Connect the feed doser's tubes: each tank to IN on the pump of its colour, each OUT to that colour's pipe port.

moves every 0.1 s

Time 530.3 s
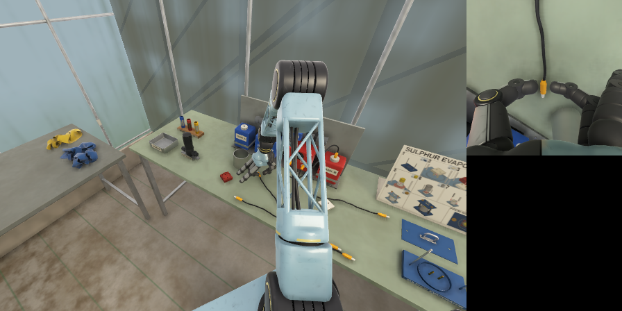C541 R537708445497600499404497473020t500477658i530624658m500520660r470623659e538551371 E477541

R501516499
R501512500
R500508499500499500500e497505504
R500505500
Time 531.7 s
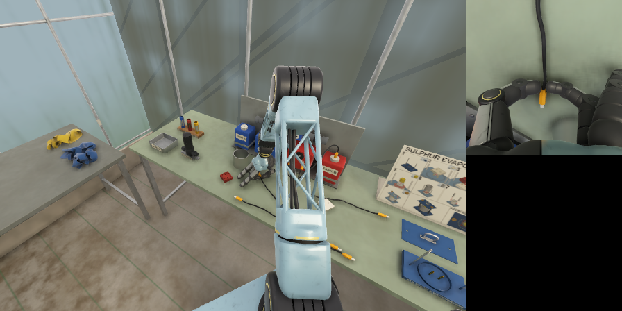C541 R537715444497600499404497472006t500483657i530623659m500512660r470622660e537555374 E477541

Rt500504500m500495500
Rm500495500
Rt500499500m500495500
Rm500494499
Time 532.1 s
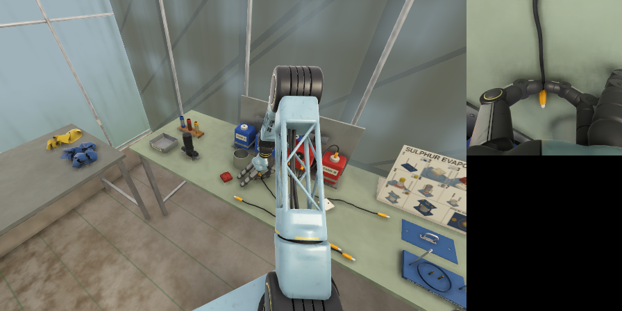C541 R537715444497600499404497472002t500485658i530623659m500510661r470622660e537555374 E477541

Rt500504498m500493496
Rt500514492i500498501m500480486r500499500
R500501500t500522486i500495504m500470475r500496503
R500498500t500522486i500492507m500469474r500493506
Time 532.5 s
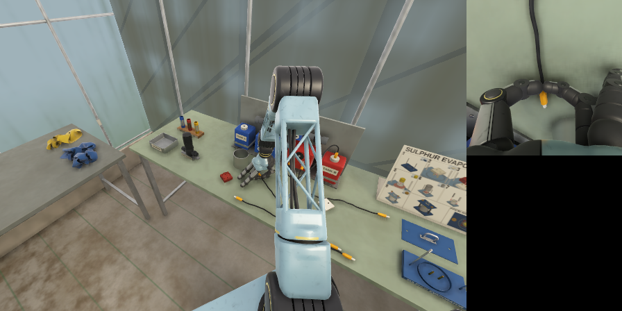C541 R537715444497600499404497472000t500487657i530618663m500506659r470618663e537555374 E477541

R500493500t500518489i500491507m500474480r500492506
R501489500t500514492i500492506m500478485r500492506
R500485500
R500481500t500511495i500495503m500483489r500495503
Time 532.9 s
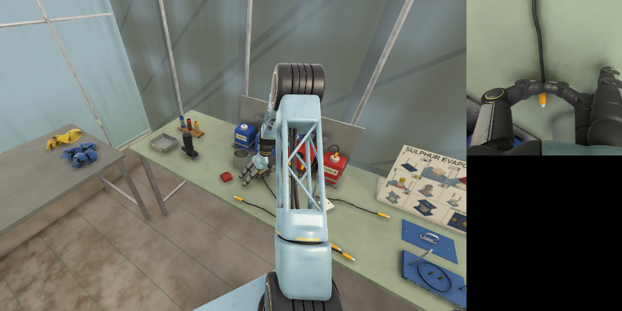C541 R537711444497600499404497472000t500488657i530609670m500506659r470609670e538552372 E477541

R500479500t500510495i500498501m500484490r500498501
R500479500
R500482499i500498501m500483489r500498501
R500487500t500511494i500497502r500496502
